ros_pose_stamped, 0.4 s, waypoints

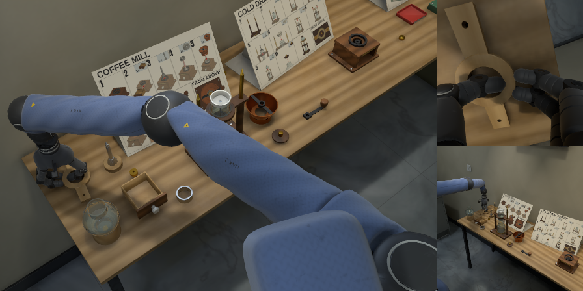R 984 38 783, 0 0 -100, 42 91 1, 10, tips 0 -19 158, 15 14 159, -15 14 160. Base. Camera 51 143 2059, 47 -36 -81, -61 -79 0
pose: {position: {x: 0.9844, y: 0.0382, z: 0.7827}, orientation: {x: 0.213, y: 0.977, z: 0.003, w: 0.001}}
gripper: {position: 0.0104}
thumb: {thumb_x: 0.0000, thumb_y: -0.0186, thumb_z: 0.1581}
index: {index_x: 0.0152, index_y: 0.0144, index_z: 0.1594}
middle: {middle_x: -0.0152, middle_y: 0.0143, middle_z: 0.1599}
base: {forward: 0.0000, left: 0.0000, turn_left: 0.000}

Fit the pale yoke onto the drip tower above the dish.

pose: {position: {x: 0.9837, y: 0.0375, z: 0.7931}, orientation: {x: 0.213, y: 0.977, z: 0.002, w: 0.001}}
gripper: {position: 0.0000}
thumb: {thumb_x: 0.0000, thumb_y: -0.0022, thumb_z: 0.1481}
index: {index_x: 0.0152, index_y: 0.0019, index_z: 0.1523}
middle: {middle_x: -0.0152, middle_y: -0.0009, middle_z: 0.1517}
